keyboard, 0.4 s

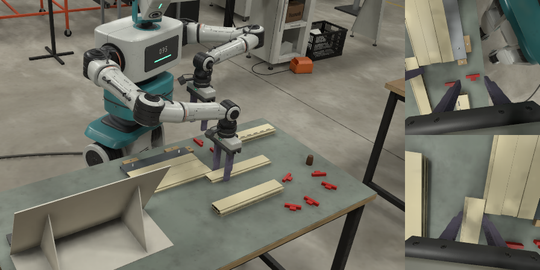R 149 991 1427, 0 100 0, -56 0 83, 55. L 56 908 1642, 0 100 0, -57 0 82, 68. Base. Camera 1006, 4 50 86, 100 -8 0

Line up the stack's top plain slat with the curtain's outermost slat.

R> d1 f1 z15
